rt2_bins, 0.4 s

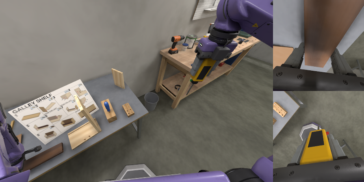R 433 -290 520, 1 -1 -100, -12 -99 0, 46. L 230 670 32, -19 38 -91, -89 -45 0, 65. Base. Camera 130 -5 760, 67 -5 -74, -8 -100 0

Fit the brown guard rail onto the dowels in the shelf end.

0 128 128 128 128 128 128 157 128 128 141 128 128 128 107 128 128 128
